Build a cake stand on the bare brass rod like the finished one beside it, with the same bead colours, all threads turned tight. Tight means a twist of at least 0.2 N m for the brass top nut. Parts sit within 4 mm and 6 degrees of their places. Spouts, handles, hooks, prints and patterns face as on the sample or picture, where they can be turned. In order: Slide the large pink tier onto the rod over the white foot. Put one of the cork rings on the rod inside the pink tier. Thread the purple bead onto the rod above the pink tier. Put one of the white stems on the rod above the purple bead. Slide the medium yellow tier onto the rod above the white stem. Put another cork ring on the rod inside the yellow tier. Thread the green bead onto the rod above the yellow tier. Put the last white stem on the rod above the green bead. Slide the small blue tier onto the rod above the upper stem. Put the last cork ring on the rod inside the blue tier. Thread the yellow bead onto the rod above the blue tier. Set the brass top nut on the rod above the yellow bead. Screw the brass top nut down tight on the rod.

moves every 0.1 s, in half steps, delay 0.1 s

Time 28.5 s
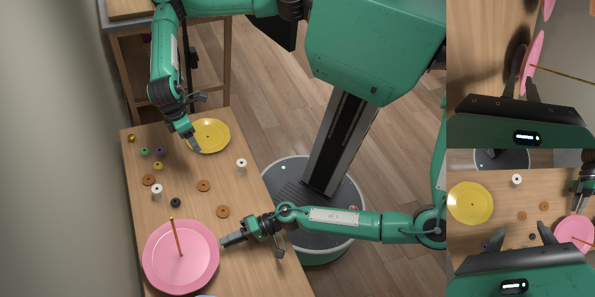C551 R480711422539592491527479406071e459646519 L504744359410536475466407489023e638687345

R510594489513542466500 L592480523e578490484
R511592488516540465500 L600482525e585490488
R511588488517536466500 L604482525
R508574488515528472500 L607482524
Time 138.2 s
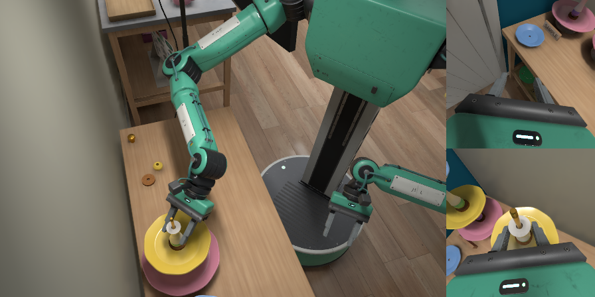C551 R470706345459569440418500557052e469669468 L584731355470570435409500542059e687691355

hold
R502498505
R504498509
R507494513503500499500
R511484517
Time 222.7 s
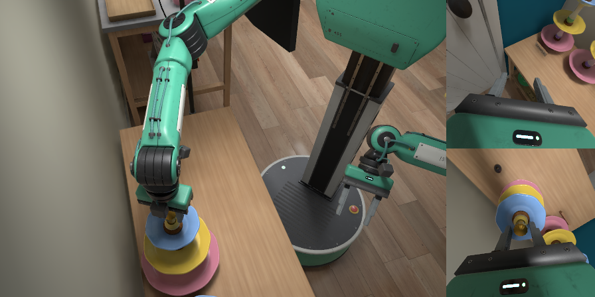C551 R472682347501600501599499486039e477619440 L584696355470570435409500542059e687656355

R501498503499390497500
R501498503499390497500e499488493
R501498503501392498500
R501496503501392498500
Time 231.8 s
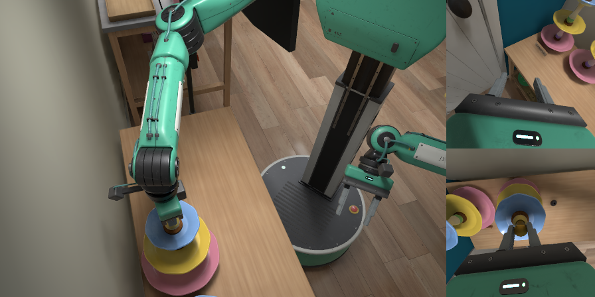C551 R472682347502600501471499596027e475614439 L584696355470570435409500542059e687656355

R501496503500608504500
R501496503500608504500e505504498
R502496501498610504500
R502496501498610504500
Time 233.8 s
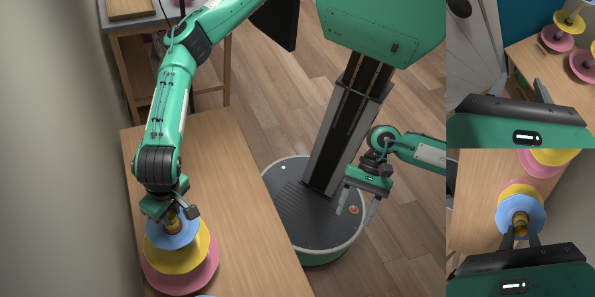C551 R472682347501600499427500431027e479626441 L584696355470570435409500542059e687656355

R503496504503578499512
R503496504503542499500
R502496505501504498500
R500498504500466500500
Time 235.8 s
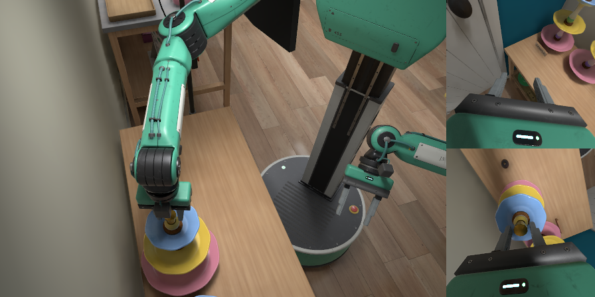C551 R472682347501600501599499517039e476617440 L584696355470570435409500542059e687656355

R503498504501390498500
R501498503501390498500e502488492
R501498503501392498500
R499496502499392497500
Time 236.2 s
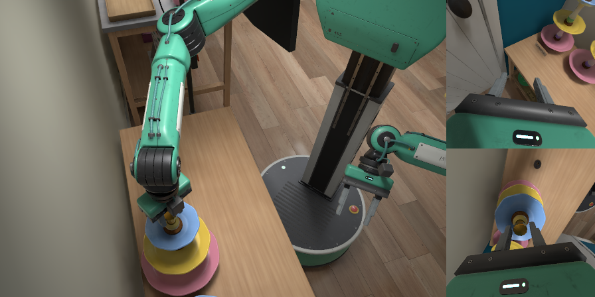C551 R472682347501600501562498578039e476616440 L584696355470570435409500542059e687656355

R501498503499390497500
R500498504499392497500e501490494
R500498504501392498500
R498496504501392498500
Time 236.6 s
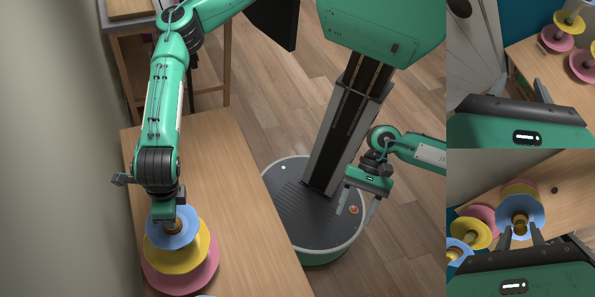C551 R472682347502600501475500597039e475613440 L584696355470570435409500542059e687656355

R501498503499392497461
R502498501499404497500
R501498503500424500500e503492490
R501498503500456500500
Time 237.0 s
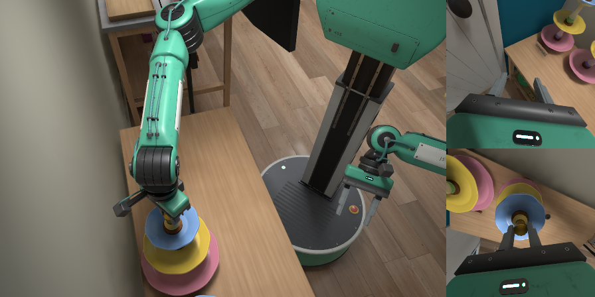C551 R472682347501600501419501559028e475613439 L584696355470570435409500542059e687656355

R500498504
R500498504498498499500
hold
hold
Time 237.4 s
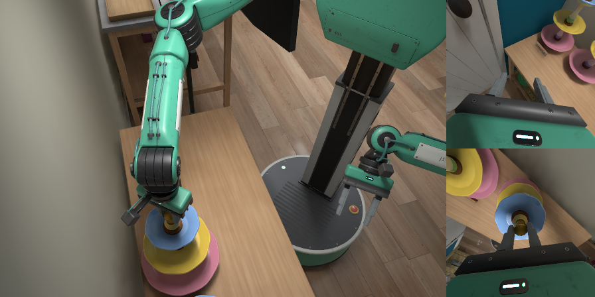C551 R472682347501600501409500542027e475612439 L584696355470570435409500542059e687656355

hold
R501498503500532500500
R501498503500566500500
R500498504499590502500
R500498504499604502500e505504496
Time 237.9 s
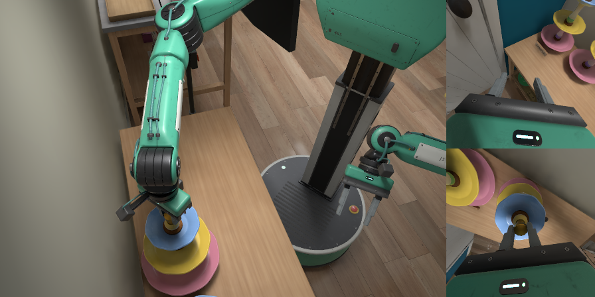C551 R472682347501600501422500563027e475613439 L584696355470570435409500542059e687656355

R500498504499608502500
R501498503500608504500
R501498503500610504500
R503498504500610504500e505504494
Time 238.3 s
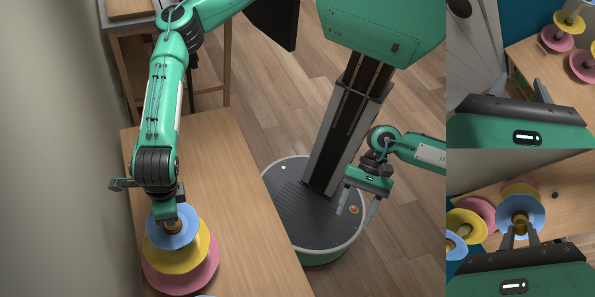C551 R472682347502600501491500600027e475614440 L584696355470570435409500542059e687656355

R501498503501610503500
R501498503501610503500
R503498504500608504500
R501498503500610504500e505506494
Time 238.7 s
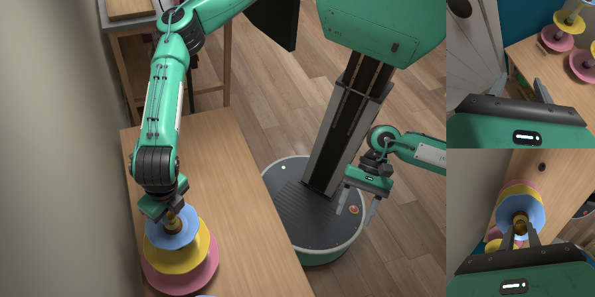C551 R472682347502600501575498566027e476617440 L584696355470570435409500542059e687656355

R501498503500610504500
R501498503500610504500
R501498503500608504500
R501498503502608505500e508504493
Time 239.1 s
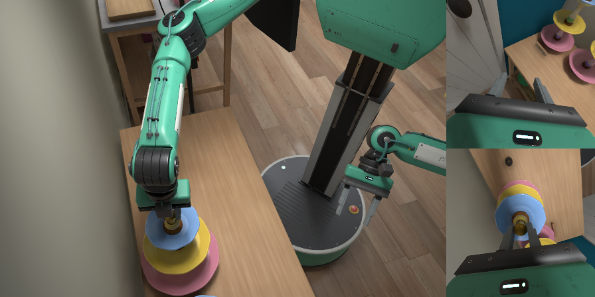C551 R472682347503600501600497500027e476618440 L584696355470570435409500542059e687656355

R501498503502610505500
R501498503502610505500
R501498503503610506500
R501498503503610506500e510504489
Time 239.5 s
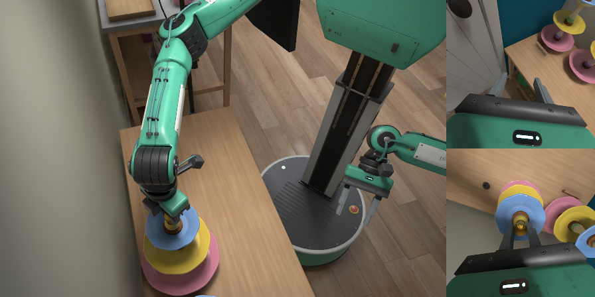C551 R472682347503600499559497420027e477622441 L584696355470570435409500542059e687656355

R500498504503610506500
R500498504504610505500
R503498504504610502500
R503498504504610502500e514506487
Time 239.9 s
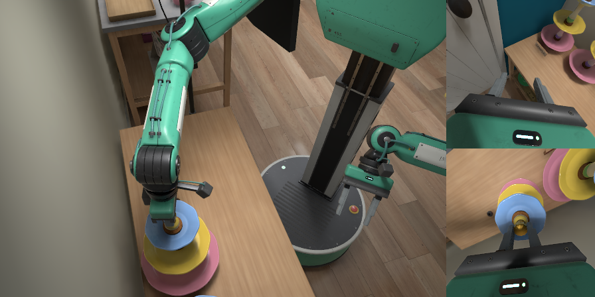C551 R472682347502600499491499400027e478623441 L584696355470570435409500542059e687656355

R503498504504608502500
R503498504504608502500
R503498504502596501500
R501498503502578501512e509504491
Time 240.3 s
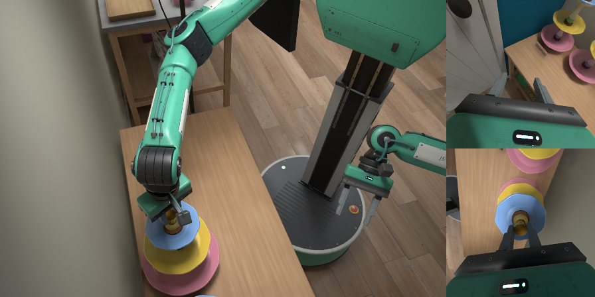C551 R472682347501600500421501439027e480626440 L584696355470570435409500542059e687656355

R503498504500542500500
R503498504500504500500
R501498503501464498500
R499498502501434498500
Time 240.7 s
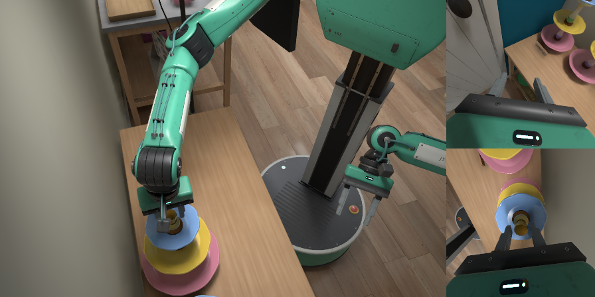C551 R472682347501600501406501465039e480626440 L584696355470570435409500542059e687656355

R499498502499412497500
R501498503499398497500e495482497
R500498504501392498500
R500496504501392498500
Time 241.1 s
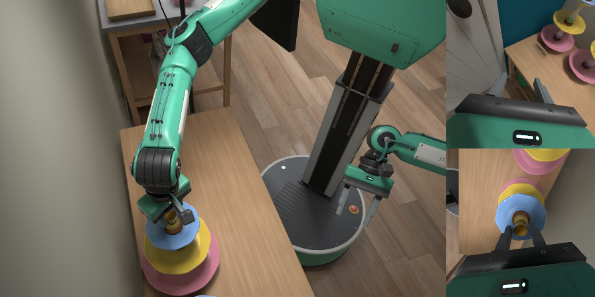C551 R472682347502600501441502419039e479624440 L584696355470570435409500542059e687656355

R501498503499392497500
R501498503499392497500
R500498504501392498500e497484494
R500498504501390498500
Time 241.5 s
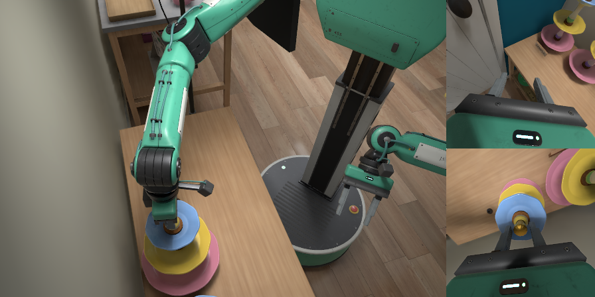C551 R472682347501600501529500404039e478621440 L584696355470570435409500542059e687656355

R499496502499390497500
R501496503499392497500
R501498503501392498500e501486494
R501500503501392498500
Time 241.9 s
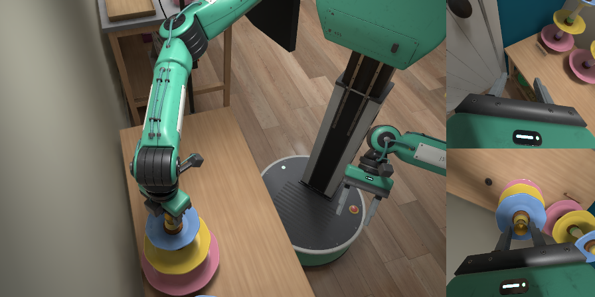C551 R472682347501600500585499448039e477620440 L584696355470570435409500542059e687656355

R501498503501392498500
R501498503499390497500
R501496503499390497500e499486493
R501498503501392498500
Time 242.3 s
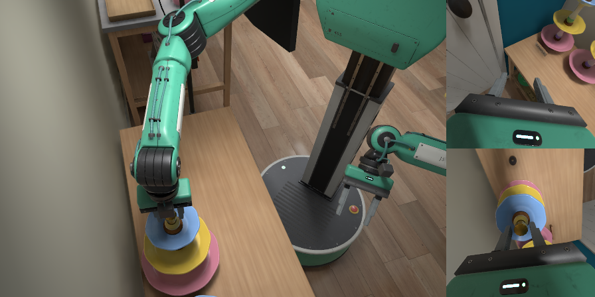C551 R472682347501600501596498528039e476618440 L584696355470570435409500542059e687656355

R501496503501392498500
R501498503499392497500
R501498503499392497500e500490496
R500498504501390498500
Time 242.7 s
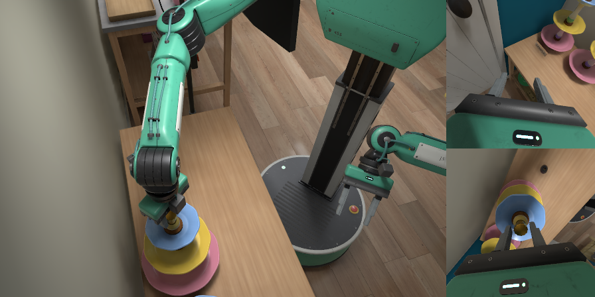C551 R472682347502600501536499593039e475615440 L584696355470570435409500542059e687656355

R500496504501390498500
R501498503499392497500
R501498503499392497500e502492496
R501498503501394498461
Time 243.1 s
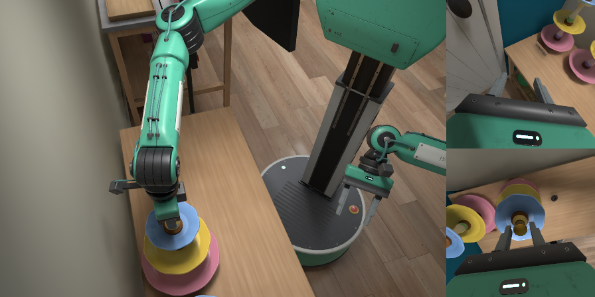C551 R472682347502600501456500590039e475613440 L584696355470570435409500542059e687656355

R501498503498406499500
R501498503498422499500
R500498504499454497500
hold
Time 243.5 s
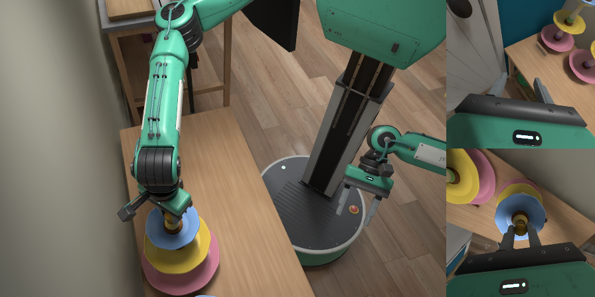C551 R472682347501600501410500545027e475613439 L584696355470570435409500542059e687656355

R499498502498498499500
hold
hold
hold
R501498503498532499500e502498496
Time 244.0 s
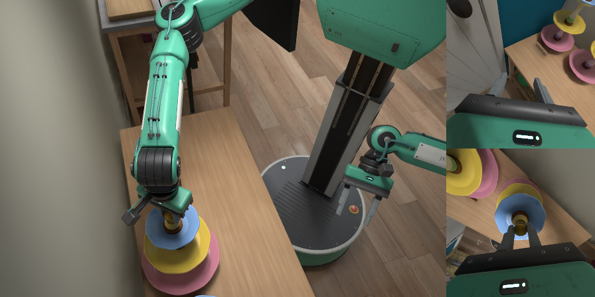C551 R472682347501600501409500542027e475613439 L584696355470570435409500542059e687656355

R501498503500568500500
R501498503499590502500
R501498503499598502500
R501498503499578502500
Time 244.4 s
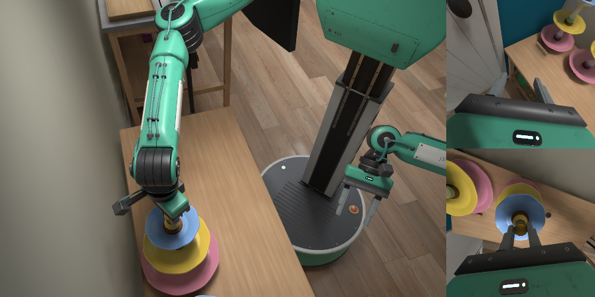C551 R472682347501600501435500576027e475613439 L584696355470570435409500542059e687656355

R501498503499552502500e504500493
R501498503500480500500
hold
hold
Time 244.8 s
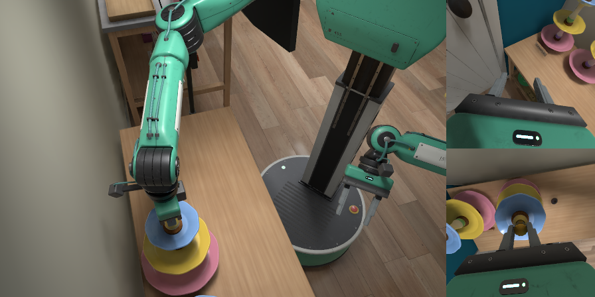C551 R472682347502600501459500591027e475613439 L584696355470570435409500542059e687656355

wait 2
R501500503500502500500
R501502503500510500500
R501506503500518500500
R501508503500524500500
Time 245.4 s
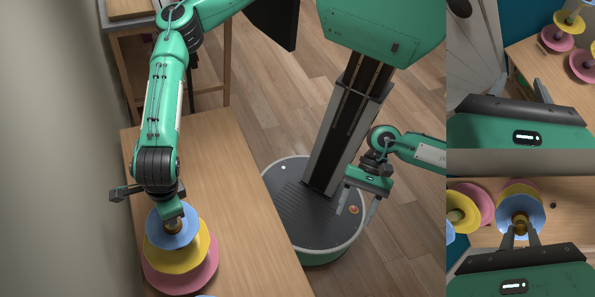C551 R472682347501600501456500590027e475613439 L584696355470570435409500542059e687656355

R501508503500526500500
R501510503500524500500
R501510503500518500500
hold
